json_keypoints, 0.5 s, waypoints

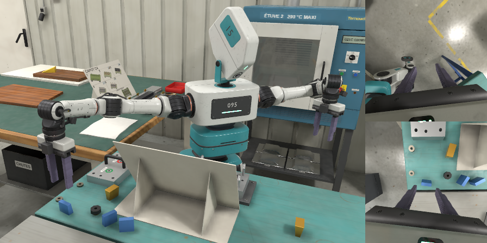R 323 -746 1027, 0 0 -100, 78 62 0, 63. L 310 400 1027, 0 0 -100, 97 24 0, 64. Base. Camera 1341 -697 1622, -87 33 -37, 35 94 1
{"right": {"points": [323.2, -746.3, 1147.2, 290.8, -771.8, 1027.0, 356.1, -720.1, 1027.3]}, "left": {"points": [310.3, 400.1, 1146.9, 350.7, 409.9, 1026.8, 269.2, 390.1, 1027.0]}, "base": [0.0, 0.0, 0.000]}

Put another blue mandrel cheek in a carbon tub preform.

{"right": {"points": [324.7, -744.5, 1064.8, 292.3, -770.0, 944.6, 357.5, -718.3, 944.9]}, "base": [-0.3, 0.0, 0.000]}
